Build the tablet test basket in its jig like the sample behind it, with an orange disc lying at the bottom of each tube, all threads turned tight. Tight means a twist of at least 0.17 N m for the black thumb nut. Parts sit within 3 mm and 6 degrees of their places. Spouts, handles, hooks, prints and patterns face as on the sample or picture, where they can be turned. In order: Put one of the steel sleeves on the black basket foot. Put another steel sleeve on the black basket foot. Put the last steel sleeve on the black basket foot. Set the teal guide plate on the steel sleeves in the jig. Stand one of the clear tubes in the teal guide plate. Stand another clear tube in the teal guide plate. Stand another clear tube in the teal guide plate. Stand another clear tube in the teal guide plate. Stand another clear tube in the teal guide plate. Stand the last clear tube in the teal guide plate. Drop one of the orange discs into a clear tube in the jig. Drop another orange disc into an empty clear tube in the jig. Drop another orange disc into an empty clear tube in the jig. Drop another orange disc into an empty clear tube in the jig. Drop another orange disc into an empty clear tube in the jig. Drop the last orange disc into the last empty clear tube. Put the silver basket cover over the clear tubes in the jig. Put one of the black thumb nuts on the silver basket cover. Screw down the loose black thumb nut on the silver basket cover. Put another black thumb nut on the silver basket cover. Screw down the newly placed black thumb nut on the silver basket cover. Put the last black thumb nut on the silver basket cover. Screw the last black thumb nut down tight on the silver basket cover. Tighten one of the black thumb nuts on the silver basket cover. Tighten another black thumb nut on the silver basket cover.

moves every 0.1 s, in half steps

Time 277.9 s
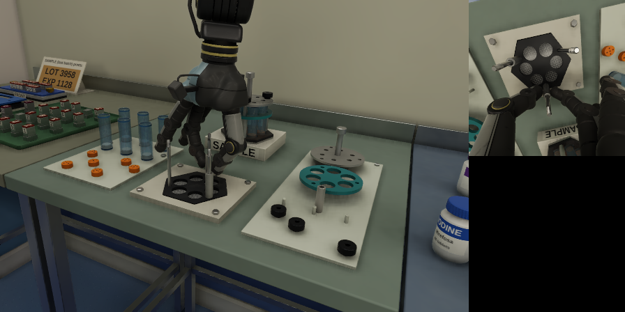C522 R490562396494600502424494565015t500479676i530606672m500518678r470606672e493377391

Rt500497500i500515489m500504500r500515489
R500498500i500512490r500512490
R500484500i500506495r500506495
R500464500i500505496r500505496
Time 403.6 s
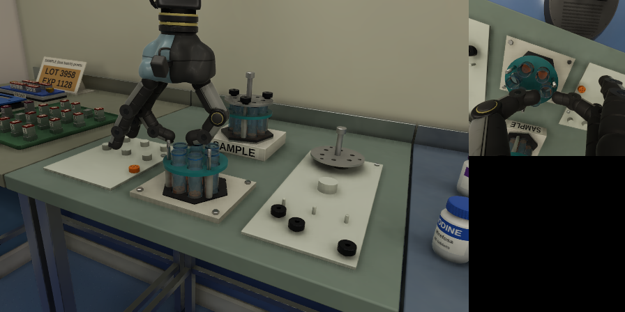C522 R478552390500600500402500519019t500477658i530602673m500519660r470603673e465370416

Ri500516489m500504500r500515489
Ri500513490r500510492
Rr500507494
Ri500503497
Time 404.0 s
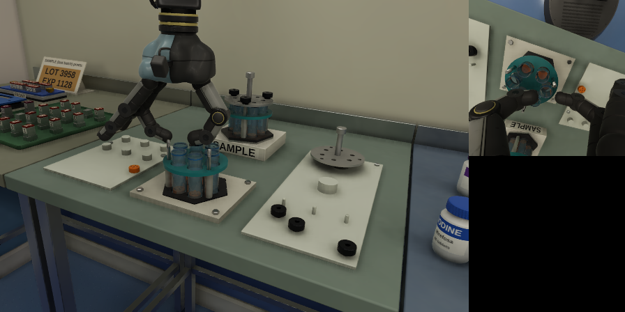C522 R478552390500600500402500519027t500473658i530621660m500524660r470622659e465370416

R500490500i500505496
R498470499
R481470509500498500500i500504496
R446494525500494500500i500501499
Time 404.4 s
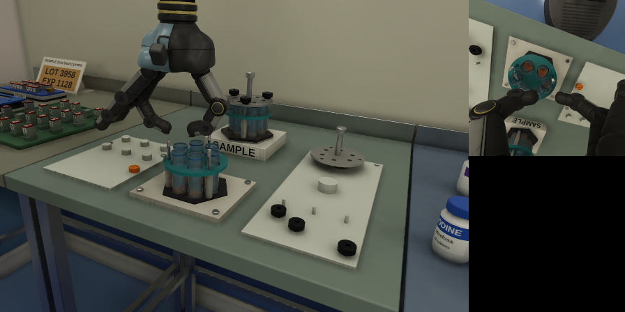C522 R476547390500600500402500518028t500473658i530625657m500524660r470624657e464366416

R419522538500492500500
R410538545500490500500
R421550538500492500500
R443558526500494500500
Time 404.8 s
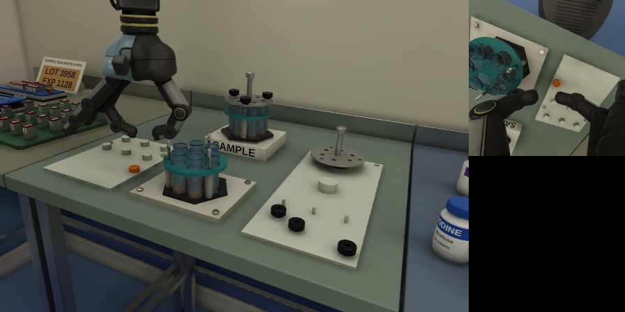C522 R459554399500600500401500512028t500473658i530625657m500524660r470624657e446374427

R465558516501496498500
R482552507
R492538503
R500518500
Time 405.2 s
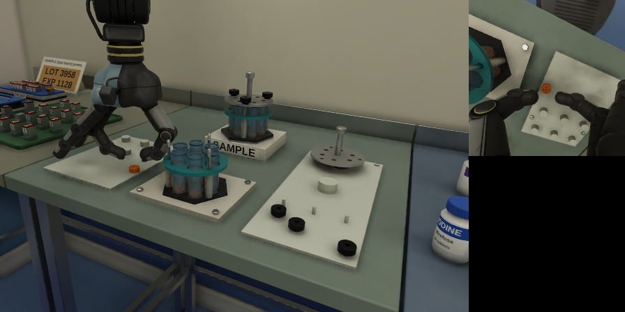C522 R454566401500600500401500511028t500473658i530625657m500524660r470624657e439386431

hold
hold
hold
R498506499
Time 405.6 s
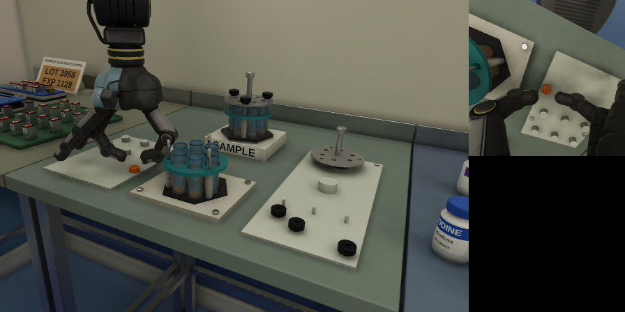C522 R454566401500600500401500511028t500473658i530625657m500524660r470624657e439386431

R500514500
R500518500
R500514500
R500508500
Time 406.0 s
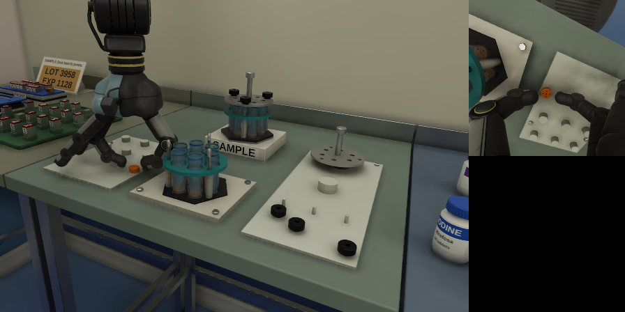C522 R454569401500600500401500511028t500473658i530625657m500524660r470624657e439389431

hold
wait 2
Rt500504500m500497500
Rt500505500m500495500
Rt500505500
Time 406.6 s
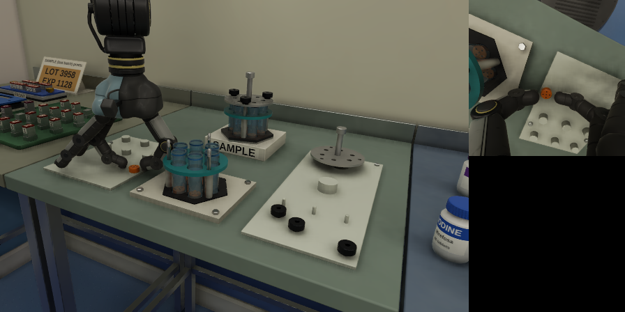C522 R454569401500600500401500511023t500476658i530625657m500522660r470624657e439390431

Rt500504500m500495500
Rt500503500m500495500
Rt500503500m500495500
Rt500504499m500495500
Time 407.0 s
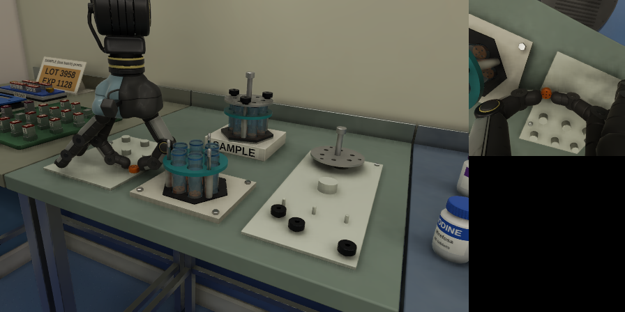C522 R454569401500600500401500511013t500480658i530625657m500516660r470624657e439390431

Rt500501499m500499500
Ri500499501m500497498r500499501
Rt500502498i500495504m500495497r500495504
R500492500i500493506r500493506
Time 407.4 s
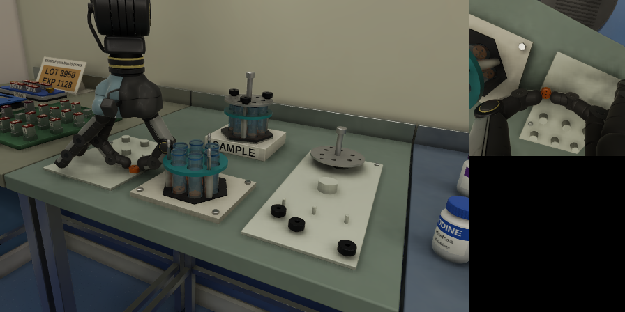C522 R454569401500600500401500511013t500480658i530623658m500516660r470623658e439390431

R500474500t500504498i500493506m500494497r500492506
R505450498t500505498i500492506m500493497r500492506
R513426495t500505497i500492506m500492496r500492506
R528420486i500492506r500492505
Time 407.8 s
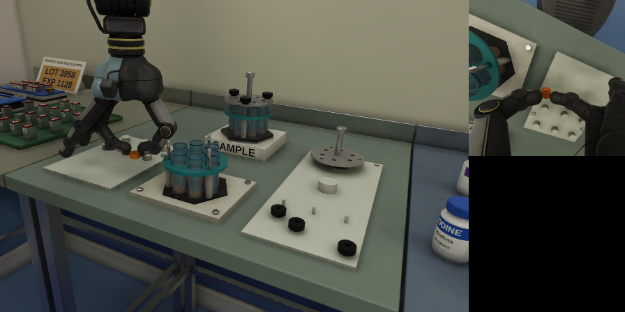C522 R455559401501600501401500510012t500480658i530614666m500515660r470613666e440380431

R549426475i500492505r500492505
R569444466i500492505r500492505
R582464460499500502500r500492505
R588480457i500493504r500492504
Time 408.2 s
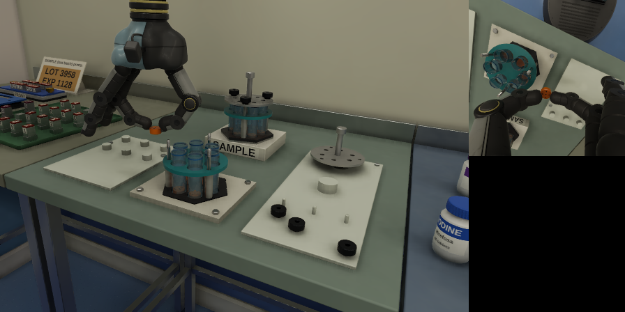C522 R466548395500600501401500510012t500480658i530606671m500515660r470605671e454366422

R590486455r500492504
R588490457
R582494459
R563508470i500498501r500497501
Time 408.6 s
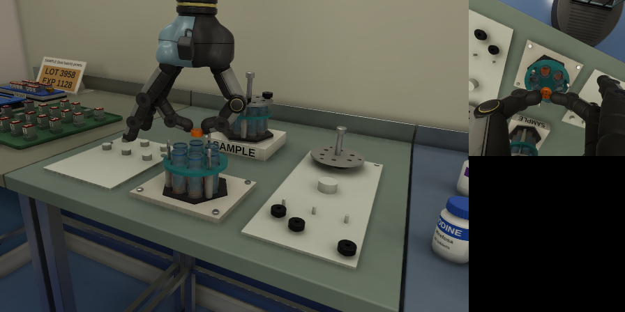C522 R485545386500600500401500510012t500480658i530600674m500515660r470597675e474363408

R532526485e526526485
R510528498
R499514502
hold
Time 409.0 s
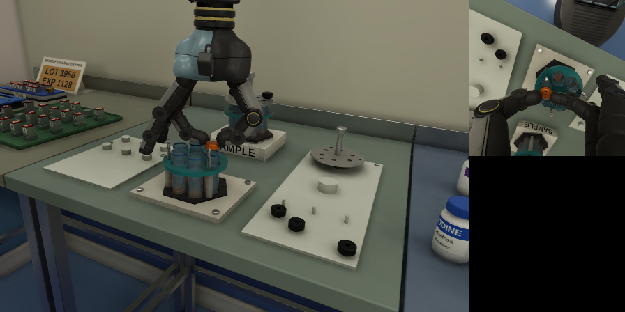C522 R491549383500600500401500510012t500480658i530599675m500515660r470594676e477367406

R501500498
hold
R499502502
R499506502
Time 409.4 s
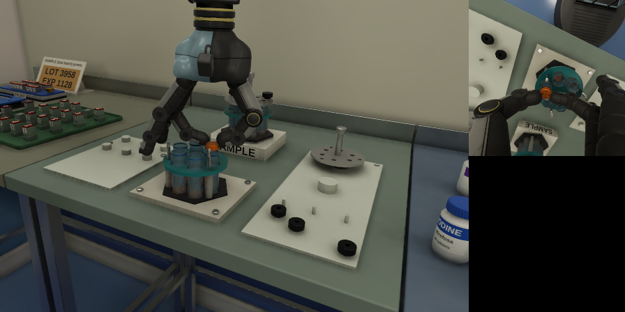C522 R492549383500600500401500510012t500480658i530599675m500515660r470594676e477368406

R500510500
R500512500
R500508500
R500504500
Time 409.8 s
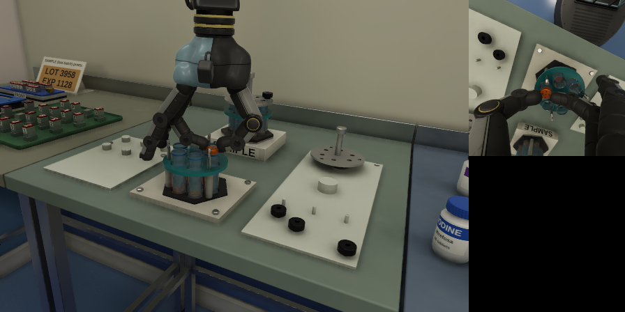C522 R492551383500600500401500510012t500480658i530599675m500515660r470594676e477370407

hold
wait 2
Rt500503498m500496498
Rt500500501m500499500
Rt500499500m500501500
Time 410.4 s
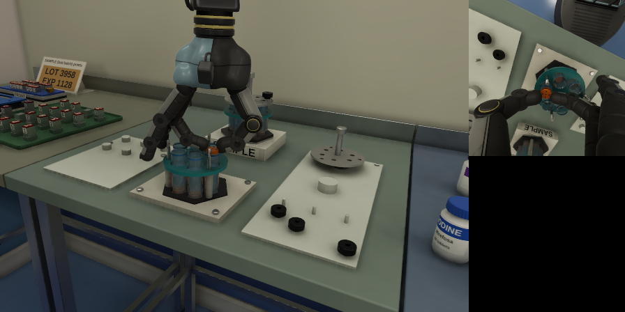C522 R492552383500600500401500510013t500479658i530599675m500515660r470594676e477370407

hold
Rt500498500m500502500
Rt500496500i500511494m500505500r500513494
Rt500493500i500515491m500508500r500520489
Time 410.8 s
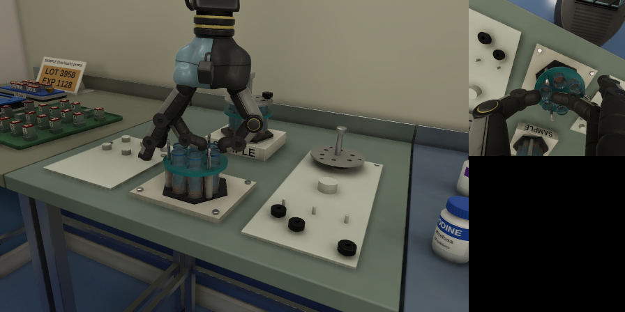C522 R492552383500600500401500510018t500477658i530604672m500519660r470601673e477370407

Rt500493500i500519487
Rt500496499i500515489r500516489
Rt500499499i500511491r500512491
Rt500501500r500510493
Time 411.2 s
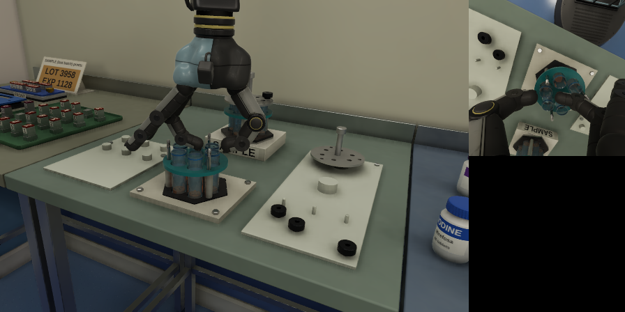C522 R492552383500600500401500510028t500472657i530622660m500524660r470620661e477370407

Ri500503497
R500490500i500505496r500503497
R500470500
R510456506i500503497r500501499
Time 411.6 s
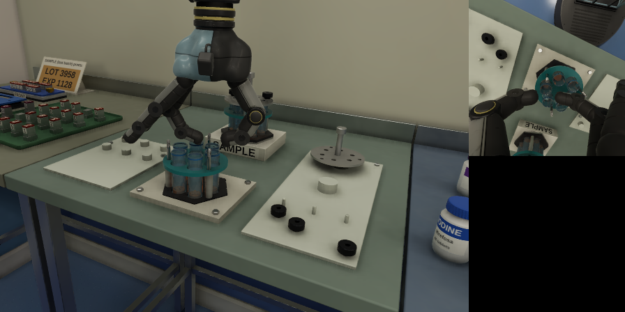C522 R492549383500600500401500510028t500473658i530624658m500524660r470624657e477367406

R528450516500502500500
R541460521499504502500
R543476522e561464422
R539490521500502500500e561484422
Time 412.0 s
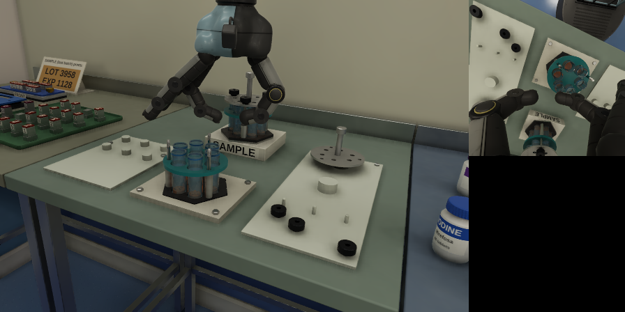C522 R499541387500600500401500512028t500473658i530624657m500524660r470625657e487357393

R534494523500504500500e571494404
R535492519e568498400
R545490521502504501500e560504404
R558488533502504501500e558512403
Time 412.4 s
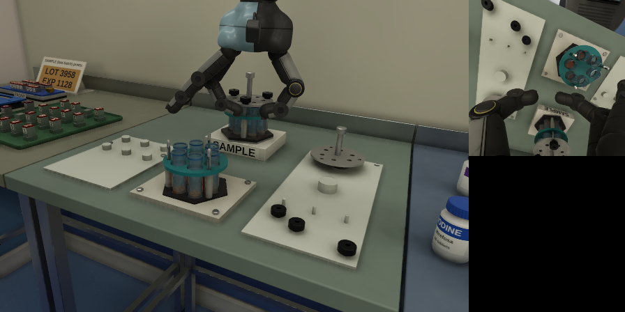C522 R507539391500600500401500515028t500473658i530624657m500524660r470625657e500356373

R571486543502506501500e552518407
R582484547500508500500e544524416
R590484549500508500500
R591482551503506499500
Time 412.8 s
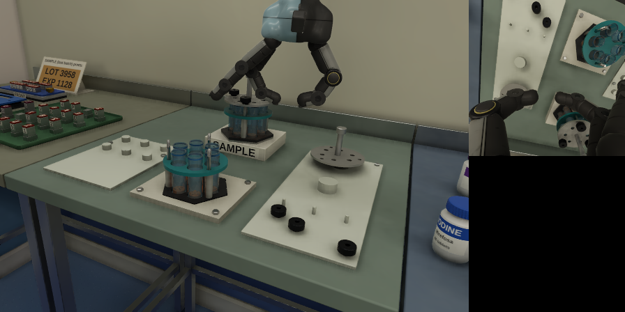C522 R527535403499600499402500520028t500473658i530624657m500524660r470625657e510361355

R592482554503508499500
R592486554501508498500
R590492553501508498500
R580510547501506498500
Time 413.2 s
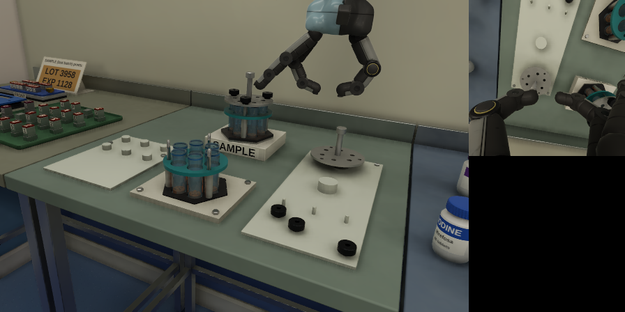C522 R547533414500600500403500526028t500473658i530624657m500524660r470625657e514371350

R567530537501506498500
R546548526
R525556517501502498500
R510556508
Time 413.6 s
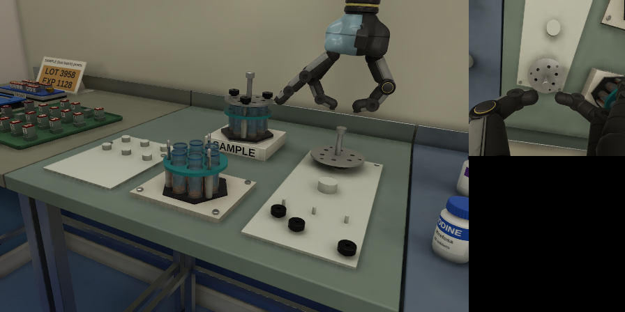C522 R556543419499600500404499528028t500473658i530624657m500524660r470625657e514386352

R503548503
R502530501
hold
hold
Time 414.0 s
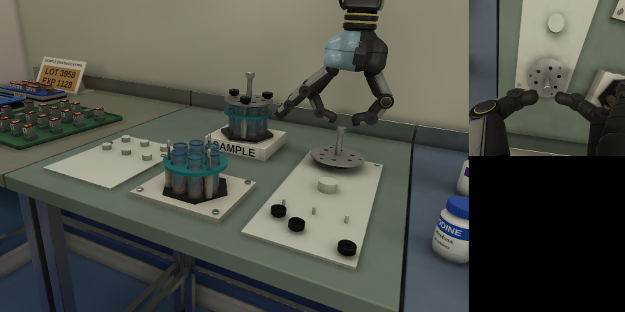C522 R556548419500600500404500528028t500473658i530624657m500524660r470625657e514393354

hold
R497512501
R497526501
R497534501
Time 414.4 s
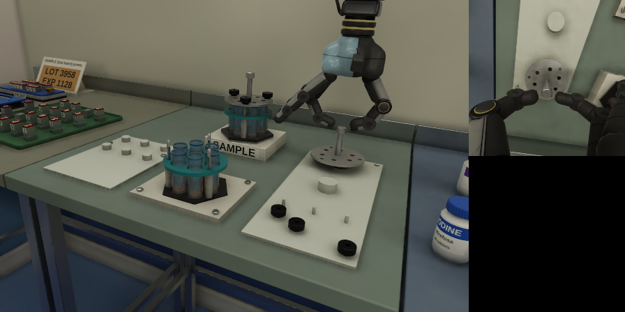C522 R556552419500600500404500528028t500473658i530624657m500524660r470625657e514395354

R500530500
R500518500
hold
hold
hold
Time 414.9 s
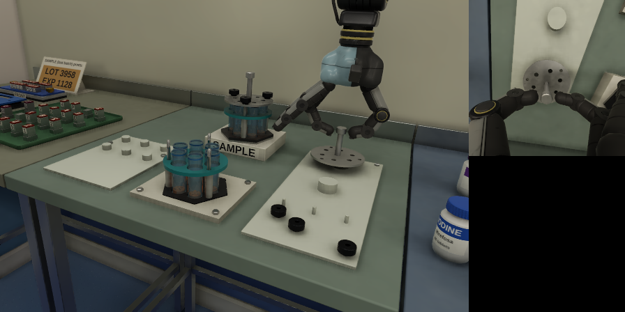C522 R556555419500600500404500528028t500473658i530624657m500524660r470625657e513399355

Rt500502500m500498500
Rt500505500m500495500
hold
Rt500504500m500495500
Rt500503500m500495500
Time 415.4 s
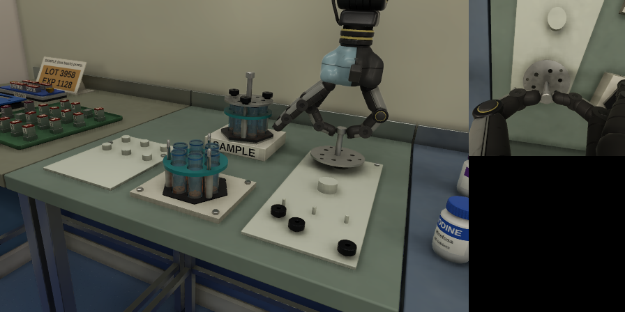C522 R556555419500600500404500528020t500477658i530624657m500520660r470625657e513399355

Rt500503500m500495500
Rt500500499m500498499r500499501
Rt500503497i500495505m500493496r500494505
Rt500506495i500493506m500489493r500493506
Rt500507496i500493506m500488493r500492506
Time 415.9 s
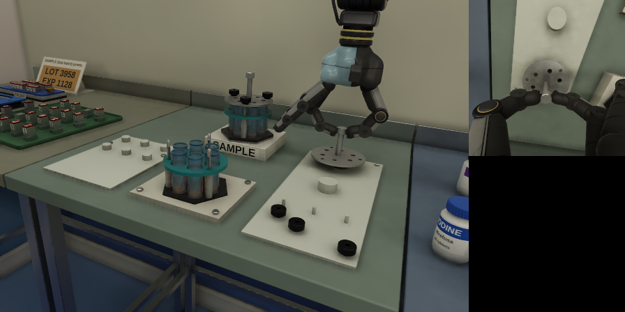C522 R556555419500600500404500528015t500478657i530621660m500517659r470620661e513399355

Rt500508497i500492506m500487494r500492506
Ri500492506r500492506
Ri500492506r500492505
Ri500492505r500492505
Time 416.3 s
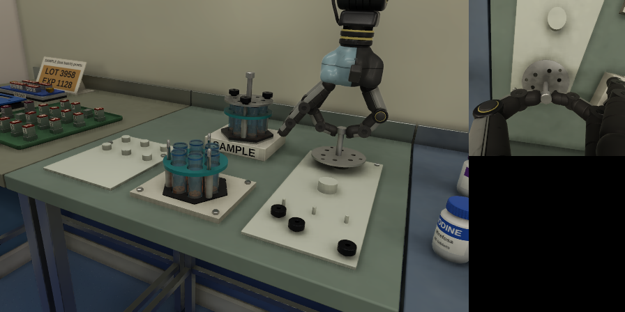C522 R556555419500600500404500528014t500479657i530612667m500516660r470611667e513399355

Ri500492505r500492505
R500494500i500494504r500492505
R500478500i500493504r500492505
R498458499i500496502r500492504
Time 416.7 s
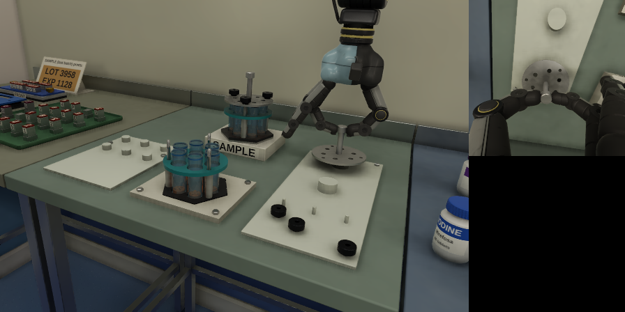C522 R556553419500600500404500528014t500479657i530603673m500516660r470601673e513397355

R496432498
R493412497500502500500i500498501
R477406488499506502500
R455418479499508502500i500497501r500498501
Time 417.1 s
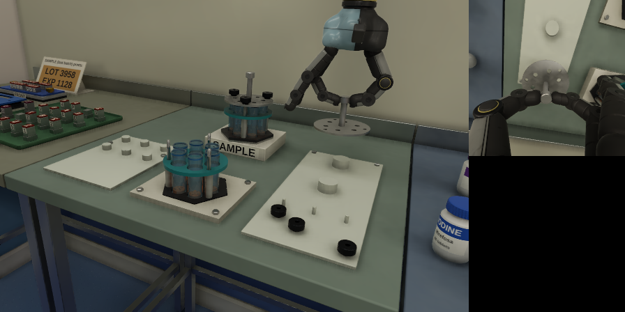C522 R554536418501600500405500530014t500479657i530600675m500516660r470596676e514380352

R431446467499512502500
R413472459499518502500
R404494455498520504500i500497501e481436520
R404504455498520504500
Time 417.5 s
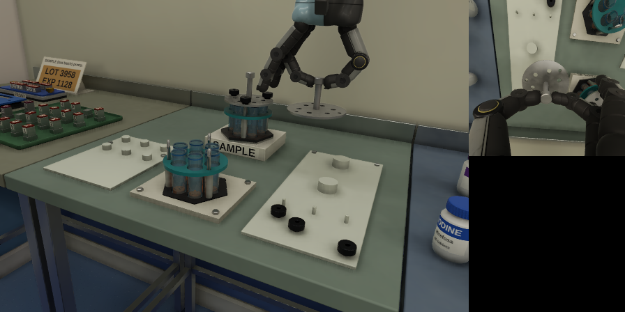C522 R536529410500600500409500541014t500479657i530597675m500516660r470594677e511362353

R403508457499520502500
R402508455499520502500
R402508454499518502500
R402508455499518502500
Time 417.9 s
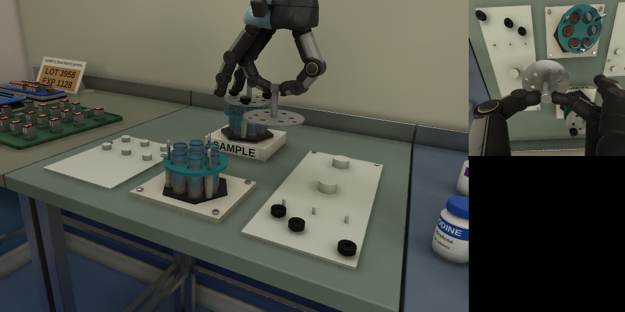C522 R516531400499600501416499554014t500479657i530595676m500516660r470594677e504352365

R405508458499518502500
R407508459498518504500
R411506458499518502500
R416506458499518502500
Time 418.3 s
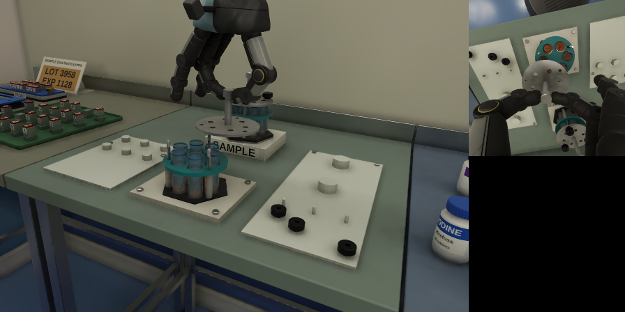C522 R496533391498600502424498565014t500479657i530595676m500516660r470594677e490348384

R433510469497514501500e441512577
R455516479497508501500e459522557
R477514488
R492508494
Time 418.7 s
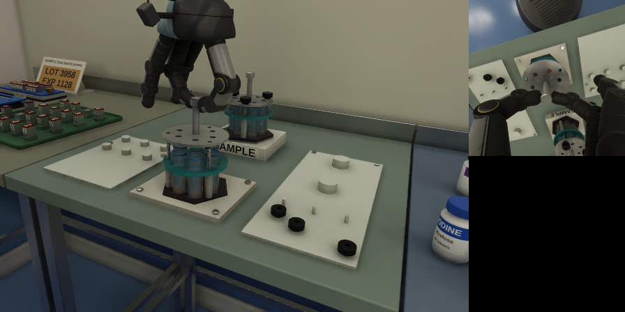C522 R485536386498600501429498570014t500479657i530595676m500516660r470594677e481352397

hold
R500498500500500500500
hold
R500502500
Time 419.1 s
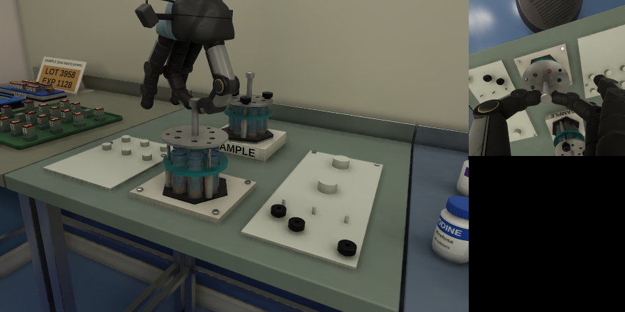C522 R485536386498600501429498570014t500479657i530595676m500516660r470594677e481352397

R502508501
R502512501
R500512500
R500508500
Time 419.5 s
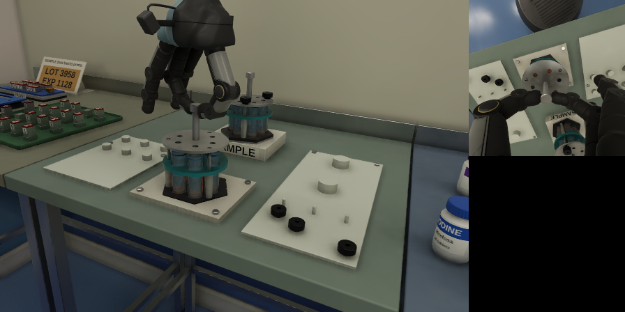C522 R485538386498600501429498570014t500479657i530595676m500516660r470594677e481354398

R500504500503500499500
hold
R498500499
hold
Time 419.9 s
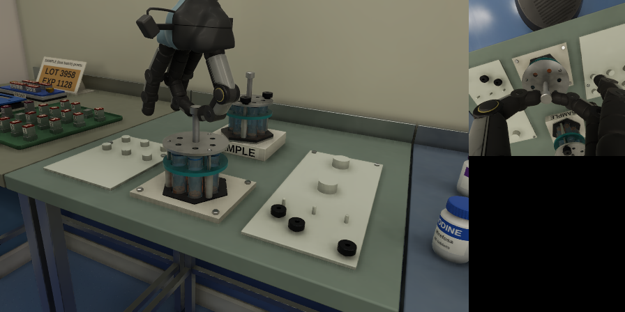C522 R485539387498600502429497570014t500479657i530595676m500516660r470594677e480355399

hold
R500502500497500501500
R500506500
R501510498
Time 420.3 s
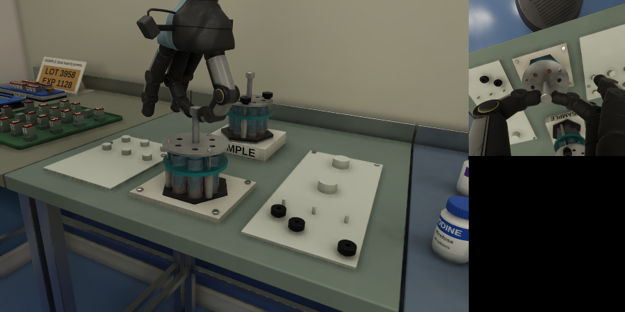C522 R485540386498600501429498570014t500479657i530595676m500516660r470594677e481356398

R500508500
hold
hold
Rt500507497
Rt500503499m500494497
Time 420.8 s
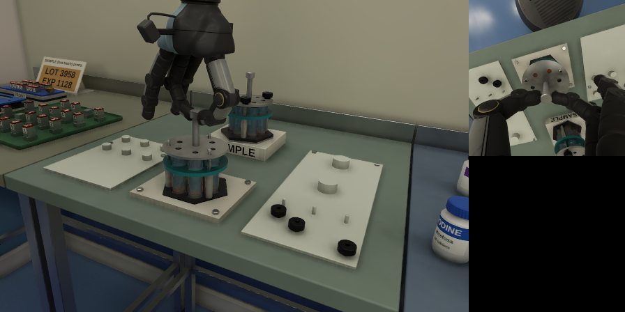C522 R485541386498600501429497570014t500479657i530595676m500516660r470594677e481357399

Rt500499500m500499500
Rm500501500
Rt500499500
R500502500t500499500m500501500
Rt500498500m500501500
Rt500494501i500504498m500506500r500504498
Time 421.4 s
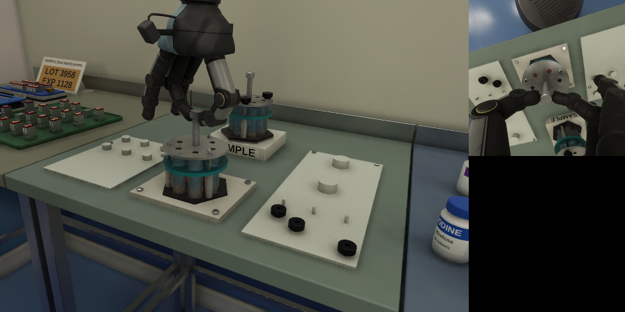C522 R485541386498600501429497570018t500477657i530595676m500519660r470594677e481357399

Rt500491501i500515492m500509499r500516491
Rt500495500i500520488m500507500r500517491
Rt500498500i500519488m500503500r500516490
Rt500501500i500515489r500515489
